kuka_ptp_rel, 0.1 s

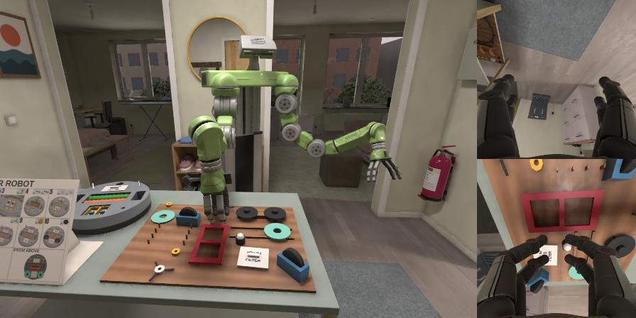R joints 33 36 56 19 130 145 -52, 560 -473 127, 7 9 -99, -81 59 0, 26, tips 18 -21 146, 18 21 147, -18 21 146, -18 -21 146. L joints 37 14 34 73 153 132 -6, 551 455 34, 41 -14 -90, 32 95 0, 126, tips 18 74 147, 18 -74 147, -18 -74 147, -18 74 147. Torso joints 598. Base. Camera 1118 -730 506, -82 48 -31, 51 86 -1

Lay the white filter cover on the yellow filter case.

R: PTP_REL {A1 -1.88, A2 3.69, A3 -5.14, A4 0.73, A5 1.50, A6 -1.71, A7 4.00}
R: GRIP(26.4)
